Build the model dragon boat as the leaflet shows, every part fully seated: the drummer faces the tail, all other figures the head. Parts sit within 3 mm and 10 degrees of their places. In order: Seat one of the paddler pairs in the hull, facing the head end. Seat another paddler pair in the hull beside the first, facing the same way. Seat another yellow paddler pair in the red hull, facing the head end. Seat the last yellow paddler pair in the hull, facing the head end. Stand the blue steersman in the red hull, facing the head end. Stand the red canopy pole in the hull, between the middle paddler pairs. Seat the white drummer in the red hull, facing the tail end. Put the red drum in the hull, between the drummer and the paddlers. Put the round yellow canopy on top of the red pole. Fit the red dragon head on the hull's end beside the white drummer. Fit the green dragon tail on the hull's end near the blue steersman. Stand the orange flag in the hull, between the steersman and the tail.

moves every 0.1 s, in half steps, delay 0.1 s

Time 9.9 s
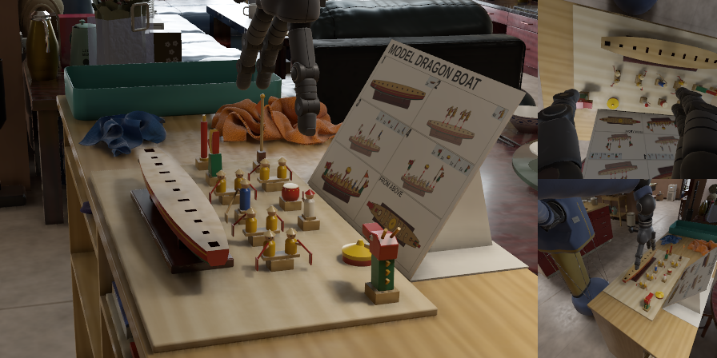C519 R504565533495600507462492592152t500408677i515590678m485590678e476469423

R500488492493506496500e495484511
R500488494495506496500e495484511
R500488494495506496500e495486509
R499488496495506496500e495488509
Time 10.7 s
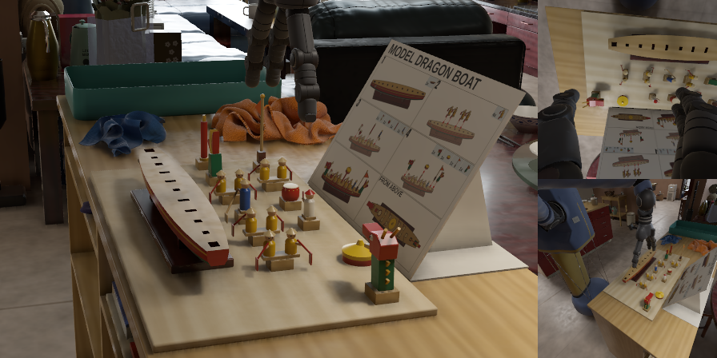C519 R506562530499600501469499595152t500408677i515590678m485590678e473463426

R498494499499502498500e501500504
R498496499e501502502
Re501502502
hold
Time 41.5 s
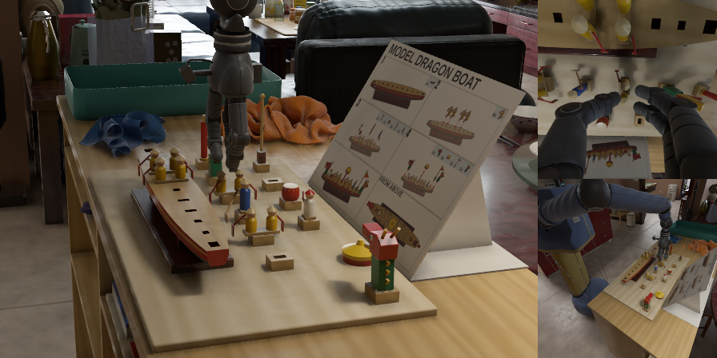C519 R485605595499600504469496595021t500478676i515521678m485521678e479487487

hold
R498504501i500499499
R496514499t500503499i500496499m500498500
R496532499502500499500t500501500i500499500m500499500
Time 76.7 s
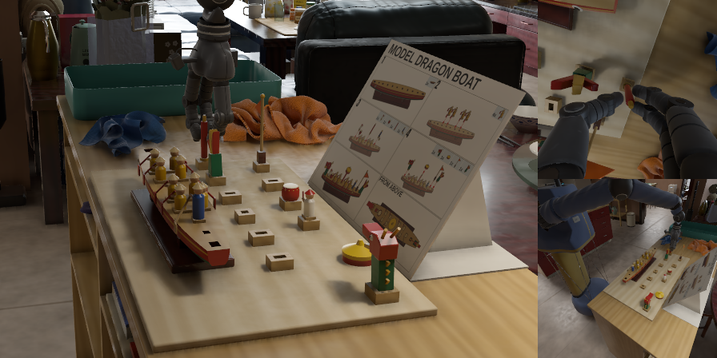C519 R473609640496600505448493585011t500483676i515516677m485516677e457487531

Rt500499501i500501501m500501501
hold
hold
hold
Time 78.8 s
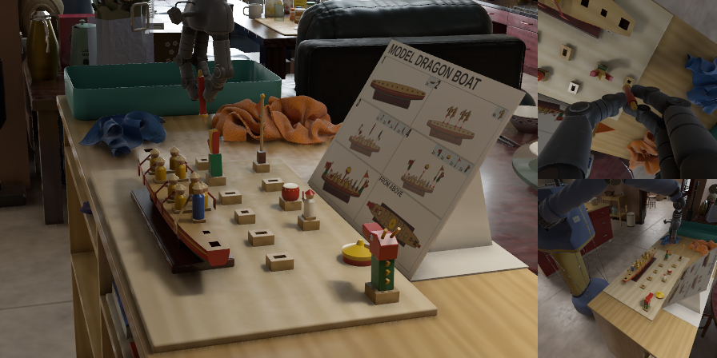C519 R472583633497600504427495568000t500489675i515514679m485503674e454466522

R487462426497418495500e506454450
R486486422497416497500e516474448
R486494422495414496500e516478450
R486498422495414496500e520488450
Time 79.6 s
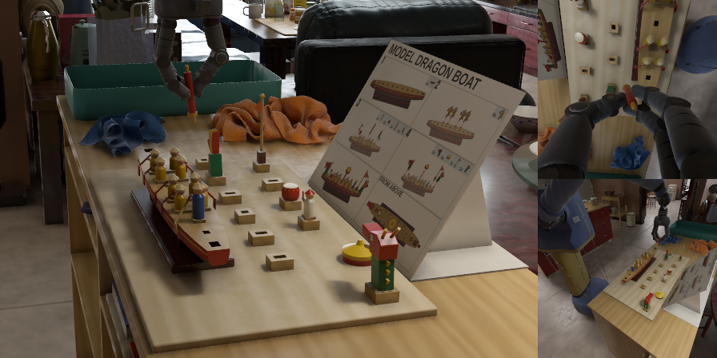C519 R468579599502600498412501452000t500489675i515514679m485503674e460453496

R486498422492412500500e518498449
R486498422491414502500
R484496423491414502500e514494450
R484496423491414502500e514498448
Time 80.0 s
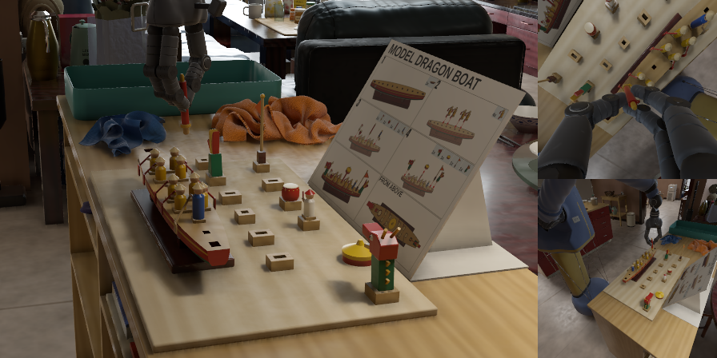C519 R465579582505600495459497409000t500489675i515514679m485503674e463451484

R486498423491414504500e505486452
R487506428491420504500e496480462
R486520438491432504500e513508466
R490540452493448504500e532540476
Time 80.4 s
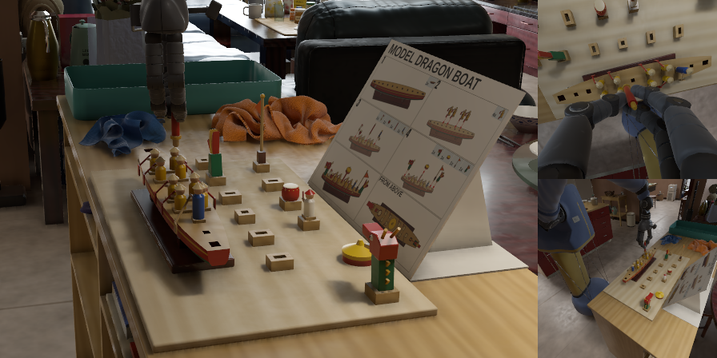C519 R463581566507599492516491402000t500489675i515514679m485503674e465449474

R494556469495468503500e531548494
R495556486498484501500
R495536496498494499500t500509496i500485494
R496516499
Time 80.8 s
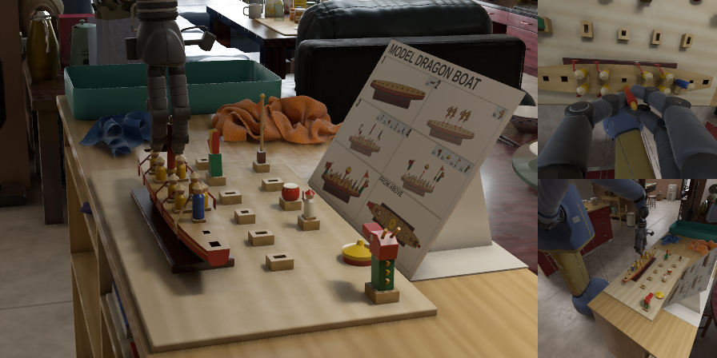C519 R463592562507599490532489406000t500489675i515514679m485503674e469456474

hold
hold
R498496501
hold
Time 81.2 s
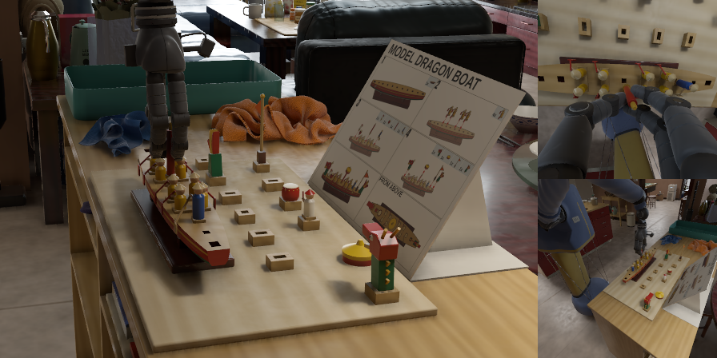C519 R462592562507599490532488406000t500489675i515514679m485503674e469457474

hold
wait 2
R498498501
R501500502
R503500505501500498500
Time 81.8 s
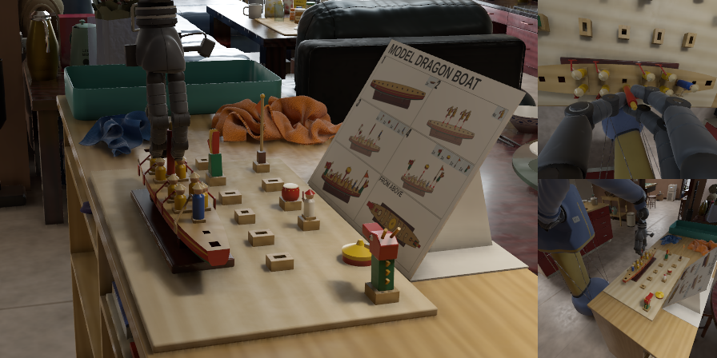C519 R463593562507599490532488406000t500489675i515514679m485503674e469457474

R503500505
R503500505
R503500505
R501502504499500498500
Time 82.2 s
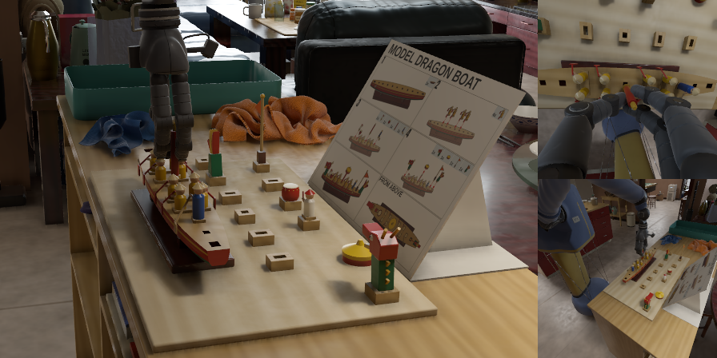C519 R464593563508599490532488406000t500489675i515514679m485503674e469457475

R498506501
R496508501
R496508501
R498508499
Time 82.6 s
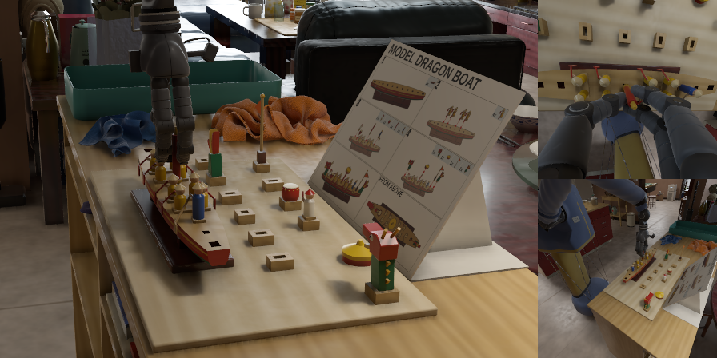C519 R464595564509599490531488406000t500489675i515514679m485503674e470458477

R498506499
R498506501
R496508501
R496508501
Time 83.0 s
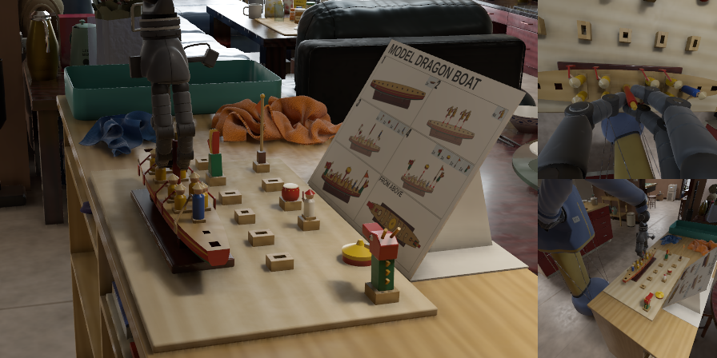C519 R464597564509599490531488406000t500489675i515514679m485503674e470460477

R498506499
R498496499
Rt500508497i500484493
hold
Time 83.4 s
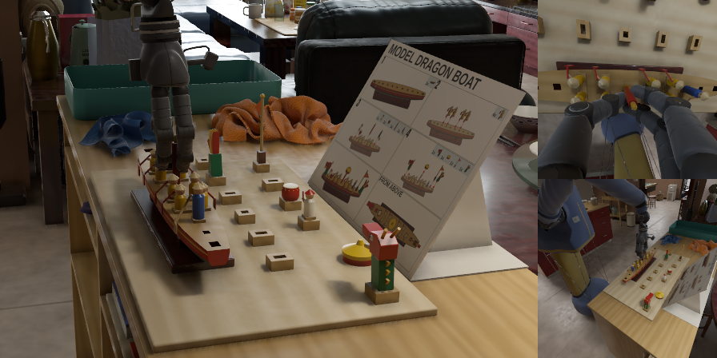C519 R464598564509599490531488406000t500489676i515514678m485503674e470460477

hold
hold
hold
Rt500508497i500486494
Rt500504499i500494498m500499500
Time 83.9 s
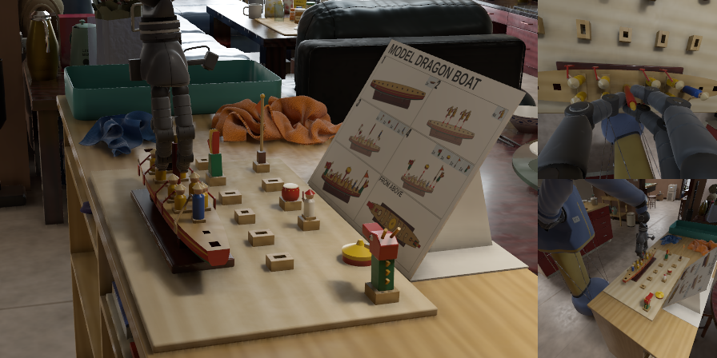C519 R464598564509599490531488406000t500489676i515514678m485503674e470460477

R498496501t500499500i500501500m500501500
Rt500498500i500502500m500502500
Rt500497500i500502500m500503500
Rt500496499i500503499m500505500
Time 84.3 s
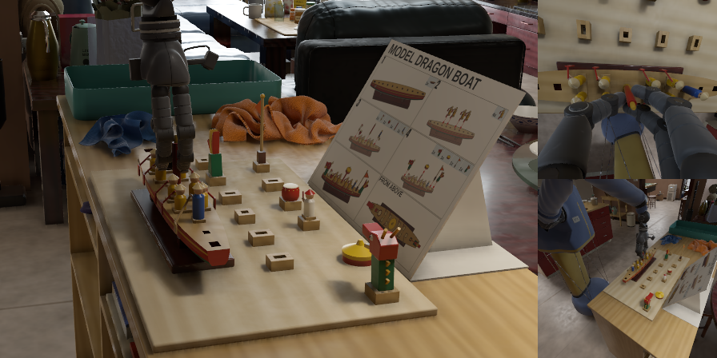C519 R464598564509599490531488406001t500487676i515516679m485504674e470460477

hold
Rt500497500i500501500m500506501
Rt500498501m500507502
Rt500494501i500503500m500511503
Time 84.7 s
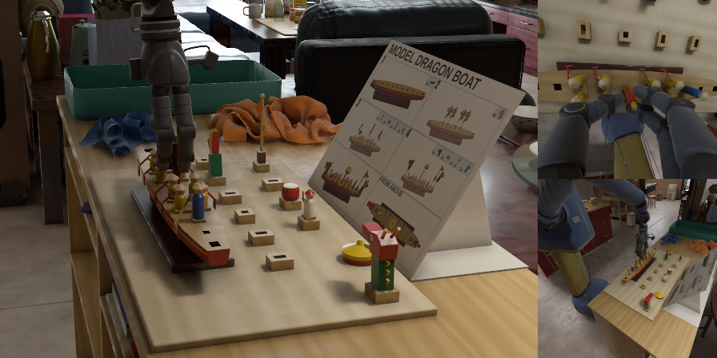C519 R464598564509599490531488406009t500483676i515519678m485510675e470460477

R496490499t500494501i500504500m500511503
R498478499
R498454501t500497500
R499432502500498500500
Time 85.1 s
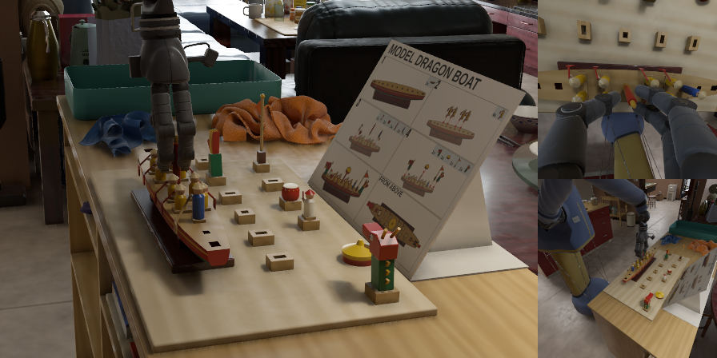C519 R464595564509599490531488406022t500477677i515522678m485521678e469457476

R510424501501492502500m500501500
R529430500501484502500e484468475
R560452502501470504500
R588474505500456506500
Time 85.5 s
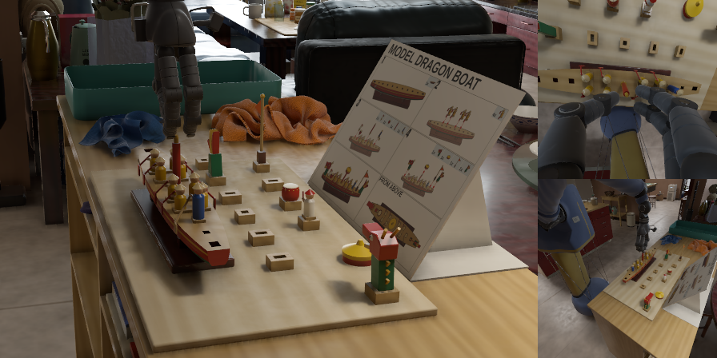C519 R469580564508599492540489409024t500476677i515522678m485522678e466450470

R610492506500444506500
R623502505503438505500e507510498
R626520503503436503500
R619538504503436503500
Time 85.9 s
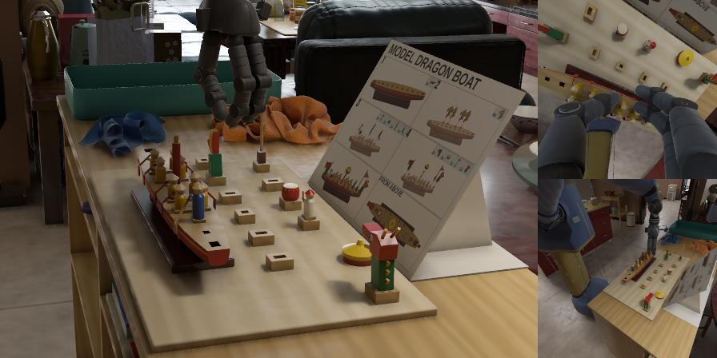C519 R494580565506600495574493433024t500476677i515522678m485522678e468452469

R603566503504446501500e540570511
R582586502504456499500e547586511
R554592500502472499500e544590506
R527580501502484499500e542592499
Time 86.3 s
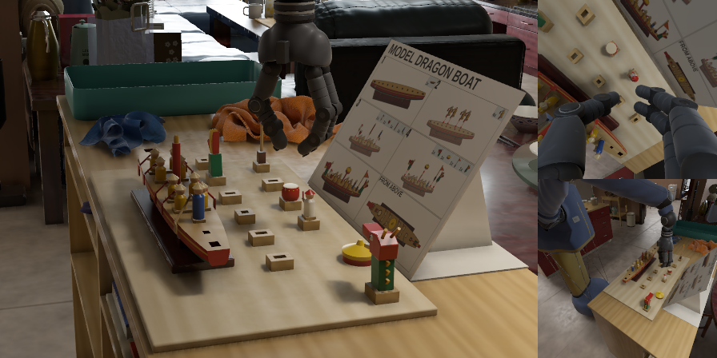C519 R515595566504600499593496465024t500476677i515522678m485522678e475467472

R506554500e533574493
R498526499e521548493
R494506500501500498500e511526499
hold
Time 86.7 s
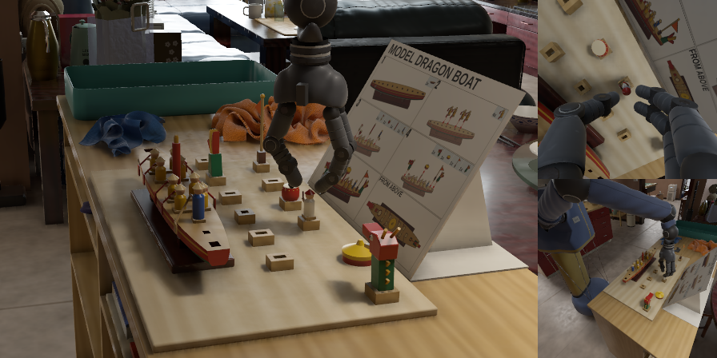C519 R517605566504600500595496468024t500476677i515522678m485522678e480477469

R498498501
hold
hold
hold
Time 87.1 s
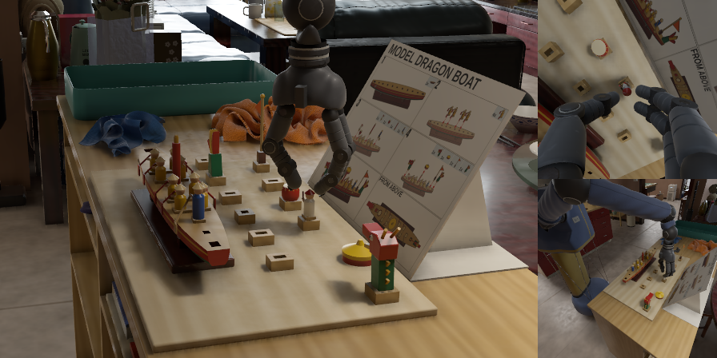C519 R517605566505600500595495469024t500476677i515522678m485522678e480477470

R496504499t500503500i500497500m500497500
R496514499t500503499i500497499m500497499
R496532499501500498500t500503500i500498500m500498500
R496544499t500504499i500496499m500497499
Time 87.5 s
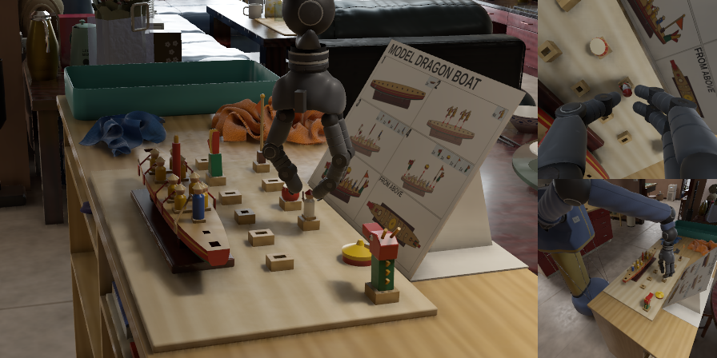C519 R517609566505600500595495468019t500478676i515520678m485520678e481479470

R496538499t500501500i500499500m500500501
R498522499
Rt500499501
R496500501
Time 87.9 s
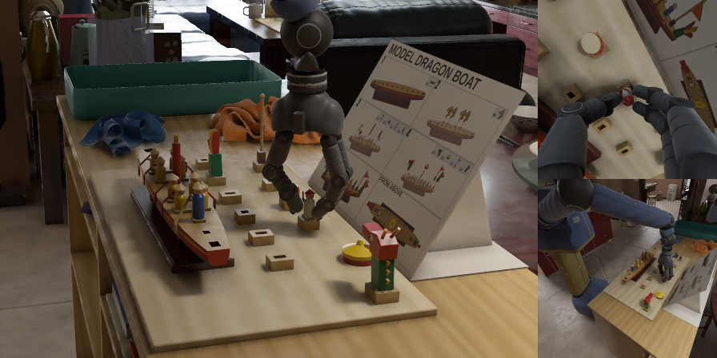C519 R517615566505600500595495468017t500480676i515519678m485520679e482483470

Ri500501500
hold
Rt500505500i500496500m500495499
Rm500494500
R498496499t500506500i500495500m500494500
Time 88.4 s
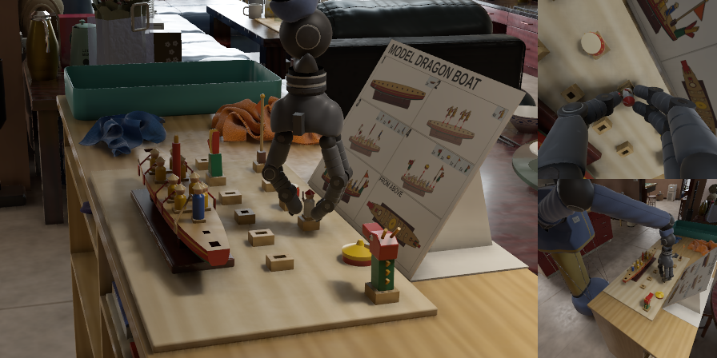C519 R517615566505600500595495469014t500482677i515518678m485518678e482483470

Rt500501500i500501500m500495500
Rm500494500
Rm500494500
Rt500502500i500499500m500498500
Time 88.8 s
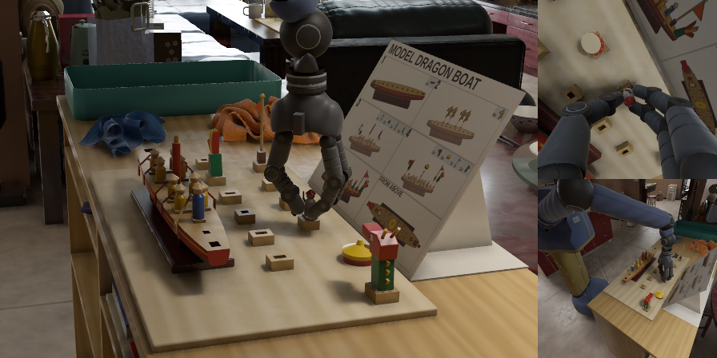C519 R517615566505600500595495469009t500483677i515518678m485511679e482483470

Rt500507498i500495499m500497498
Rt500511495i500491497m500495496
Rt500512494i500490496m500493496
Rt500511495i500489496
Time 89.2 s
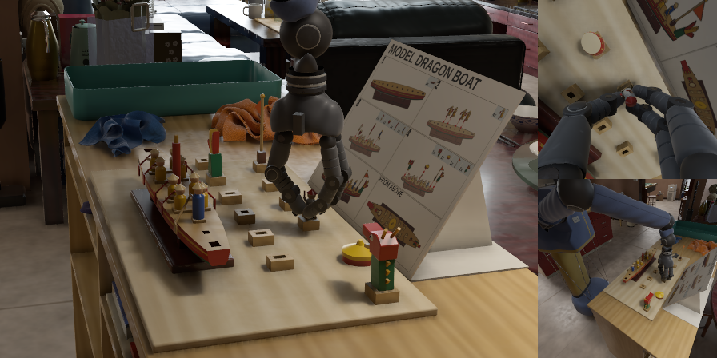C519 R517615566505600500595495469003t500486676i515517678m485506676e482483470

R498490499t500508497i500490497m500498500
R498478499t500504499i500493498m500503502
R498452501
R493430502498504499500
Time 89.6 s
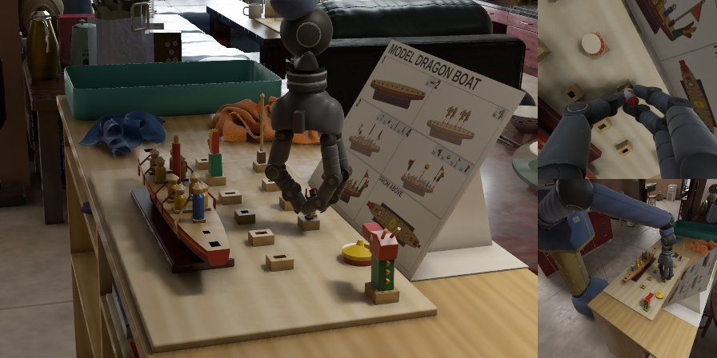C519 R517613566505600500595495468002t500486676i515518678m485504676e481480469

R485420508500514500500
R477428515501528502500t500505498i500492497
R467450522501548502500t500507497i500491496m500499499
R455474529501566502500t500508497i500490496m500498499
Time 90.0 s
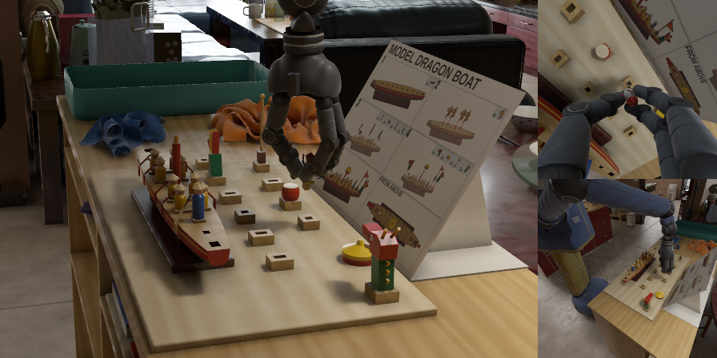C519 R514597568505600500589496454003t500486676i515517678m485506676e479475469

R444490537501578504500t500509496i500489496m500497498e504520524
R441496540503582505500t500510496i500488496m500496499e505524526
R439496539501584504500t500511495i500487495m500496498
R440498535501586504500
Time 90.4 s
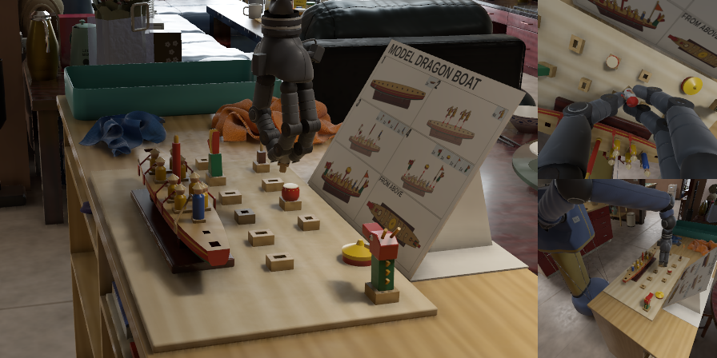C519 R503596576502600500550499413000t500487676i515518678m485503675e480479473

R440496535501586504500i500486495m500498499
R440498537501586504500
R439496539499586504500e502526532
R439498539496584505500e501528535
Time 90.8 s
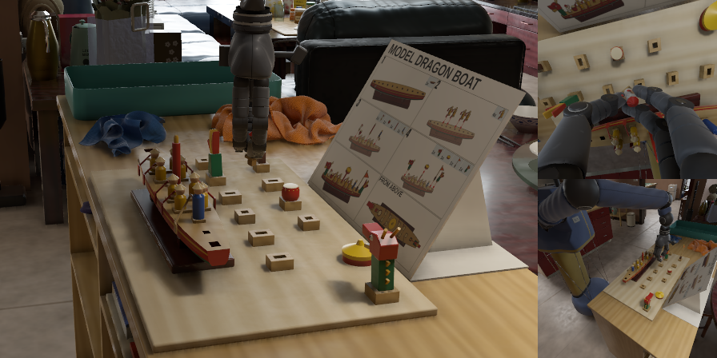C519 R490596583499600501488501401000t500487676i515517678m485502674e481485478

R441496540496584505500e501530535
R442498538496586505500e501532534
R442498538496586505500e499528533
R440496537496584505500e497522532
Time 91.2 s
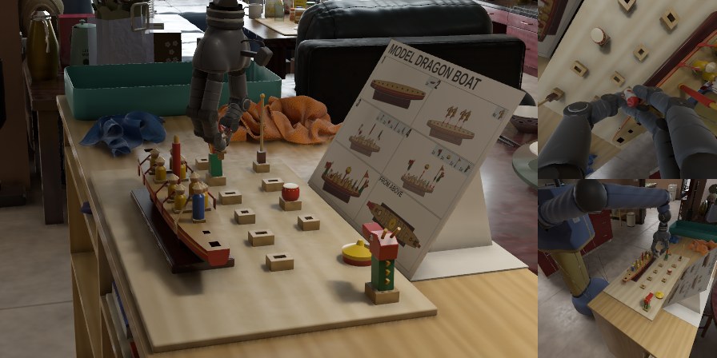C519 R478596592495600501432497427000t500487676i515517678m485502674e481490485

R442496536495582505500e490502535
R445496535495580505500e488498536
R444496537495578505500e492514535
R444498537495578505500e490508535
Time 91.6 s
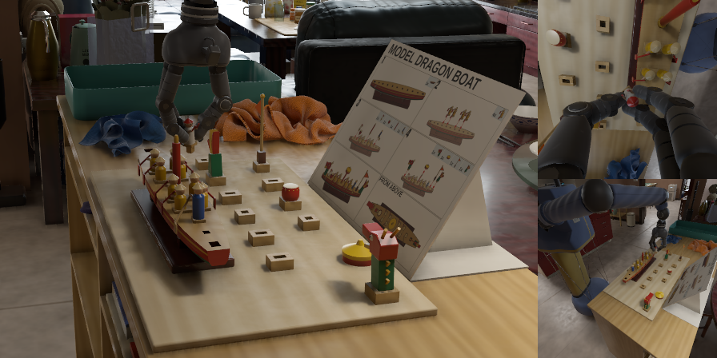C519 R466595599492600501403493479000t500487676i515517678m485502674e479490492

R449496534495574505500e479474538
R455496529495568505500e469446537
R463496523495552503500e476460527
R476500512498532501500
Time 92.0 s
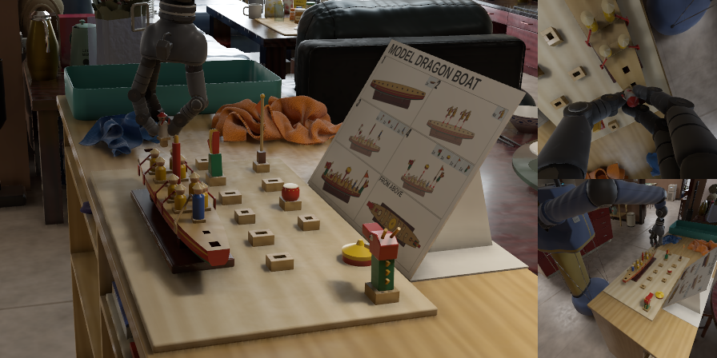C519 R456595606490599501405490530000t500487676i515517678m485502674e473482499

R488508505499516502500
R498512501t500507497i500487495m500501500
R498510499t500503499i500490497m500504502
Rt500502500i500491497
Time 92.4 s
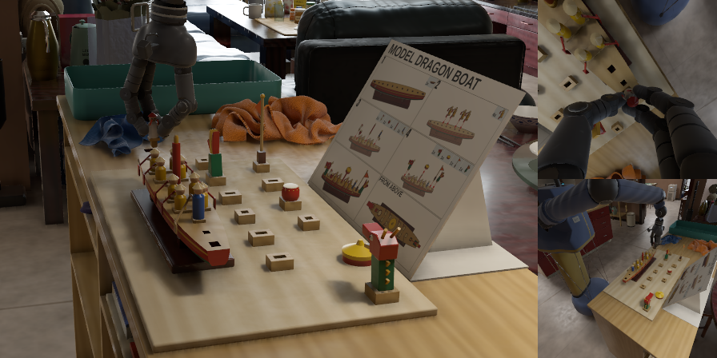C519 R454598607489599502409489541000t500487676i515517678m485502674e474484500

R496498501t500503499
hold
Rt500505498
hold
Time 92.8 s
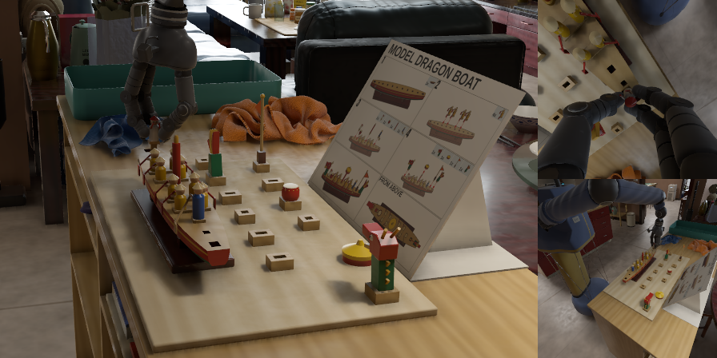C519 R454598607489599502409489540003t500485677i515517678m485505676e474484500

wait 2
R497498495501500498500
R498500491
R498500491501498498500
R498500491503498497500
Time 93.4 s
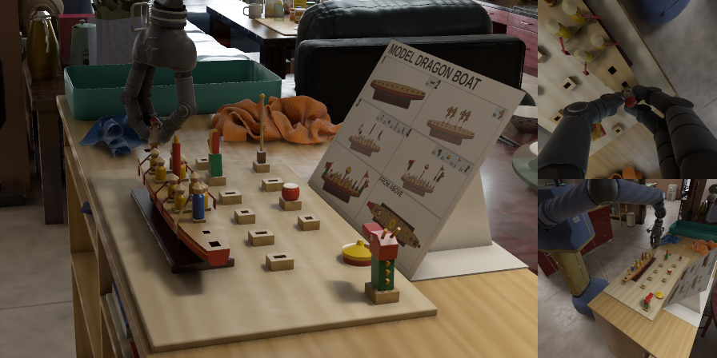C519 R454598606490599502409490540003t500485677i515517678m485505676e475484498

R496500493
R496502493
R497504495501500498500
R499506498
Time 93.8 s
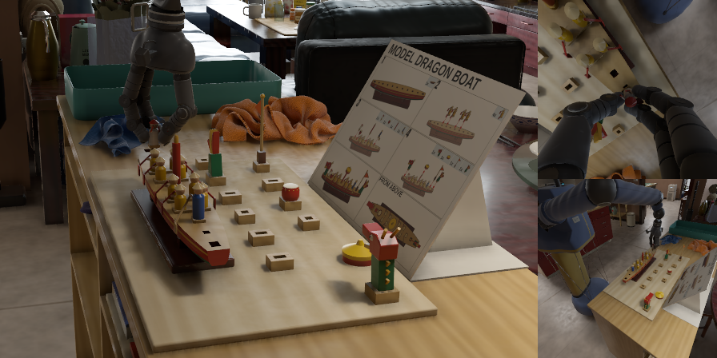C519 R454599605491600504409490539003t500485677i515517678m485505676e475485496

R498508499
R498508499
R498508499
R498506501
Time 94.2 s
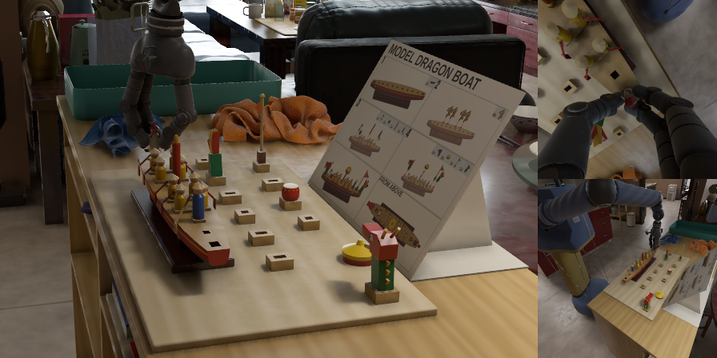C519 R454601604492600504409491539003t500485677i515517678m485505676e476486496

R496506501
R496508499
R498508499
R498506499
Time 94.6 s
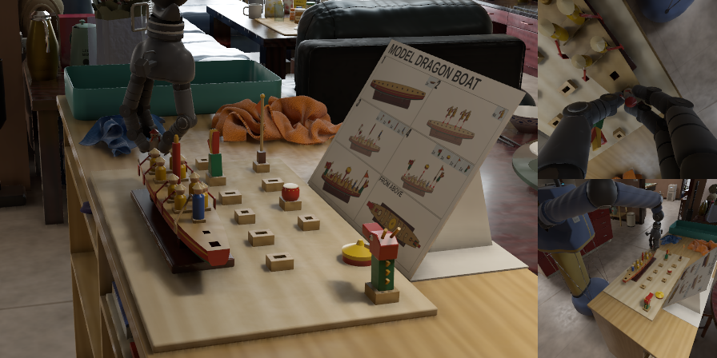C519 R454604604492600504409491539003t500485677i515517678m485505676e476488497

hold
R498498501t500506498i500491497m500499500
Rt500507497i500490496m500498499
hold
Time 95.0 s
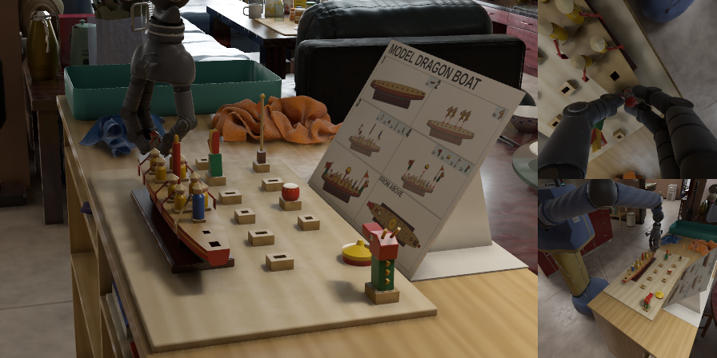C519 R454604605492600504409491539002t500486677i515517678m485505676e476488497

hold
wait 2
R496496499t500505498i500492497
Rt500502499i500497499
Rt500499500i500501500m500501500
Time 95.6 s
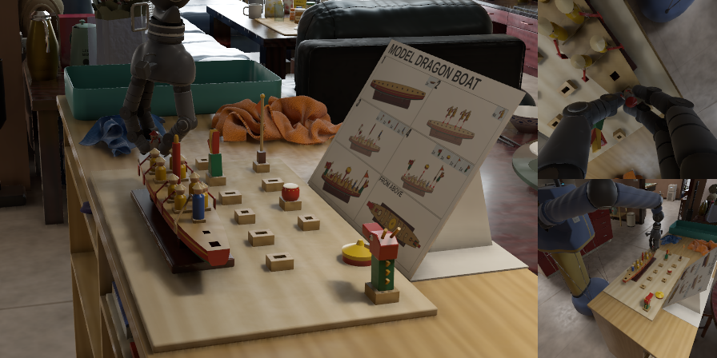C519 R454604604492600504409491539002t500486676i515517678m485504675e476488497

R498496501t500498500i500502500m500503500
Rt500497500i500503500m500504500
Rt500496500i500504500m500505501
Rt500496500i500504500m500511502
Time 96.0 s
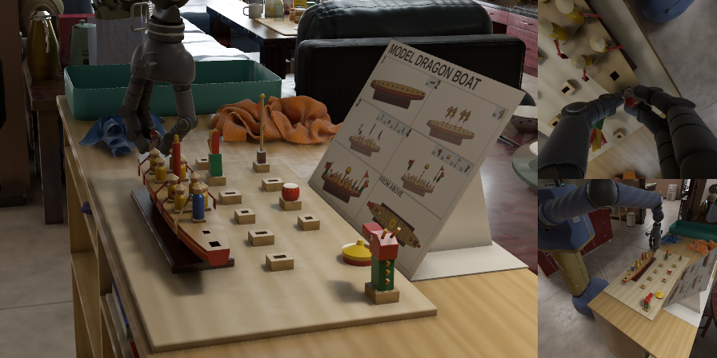C519 R454603605492600504409491539008t500483677i515520678m485506675e476487497

Rt500497500i500501500m500511502
Rt500496500m500511502
R498490499t500490500i500507500m500514501
R498478499i500507500
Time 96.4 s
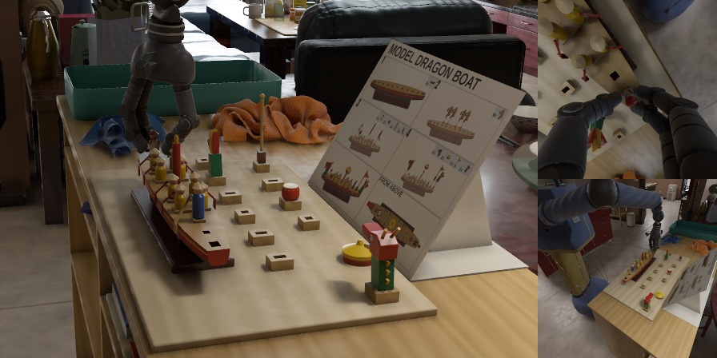C519 R454603605492600504409491539020t500478677i515522678m485519678e476487497

R496454499
R498436499500498500500i500502500
R511434499500494500500e489462493
R524448494500490500500e483448495
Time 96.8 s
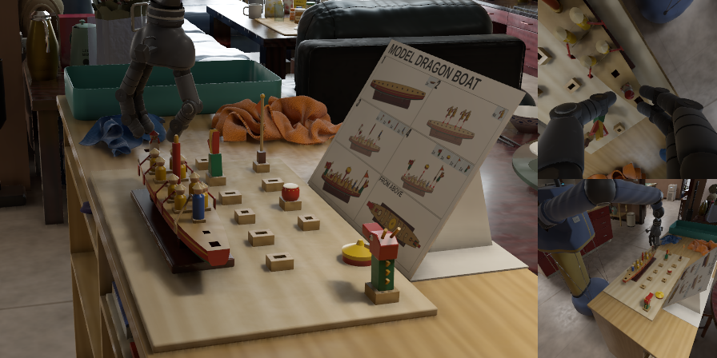C519 R455593604492600504408491538036t500470677i515529678m485528678e475481495

R551468487501482498500e481446493
R574486481499474496500
R592496474499466496500
R603498472501462496500
